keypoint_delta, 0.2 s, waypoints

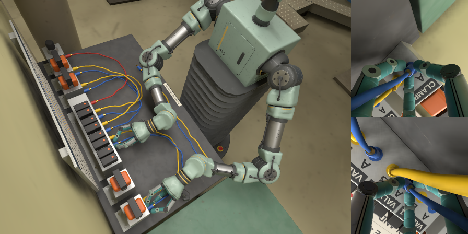R -115 910 343, -84 37 -39, 50 29 -82, 17, tips 0 -16 145, 14 7 146, -15 9 146. L 43 912 92, -70 37 -61, 54 -29 -79, 17, tips 0 16 145, 13 -7 146, -15 -10 147. Base. Camera 962, 13 87 47, 99 -15 0

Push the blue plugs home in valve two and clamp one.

R499477496508532519518535505t500496500i504502500m496502500 L495477501522532499513535514t500504500i505497500m496498499 B500500500
